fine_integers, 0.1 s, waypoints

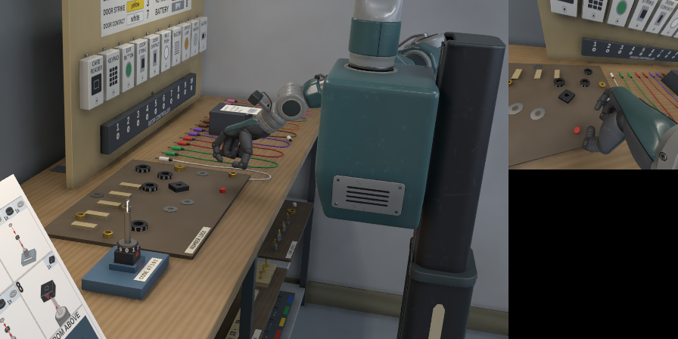R 376 -467 65, 23 34 -91, 85 -53 2, 21, tips 16 22 106, 17 72 108, 6 44 74, -9 40 66, -21 39 59. Base. Camera 16 1088 605, 17 -93 -32, -98 -20 6
37552,-46706,6457,-25386,-14098,-5538,2066,1633,2217,10631,1693,7209,10772,649,4359,7422,-949,4001,6570,-2106,3924,5925,0,0,0

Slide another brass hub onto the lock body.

36698,-53062,3835,-26594,-12028,-6015,2090,1677,2137,10632,1691,7213,10767,651,4364,7363,-953,3992,6568,-2128,3973,5886,36,39,4
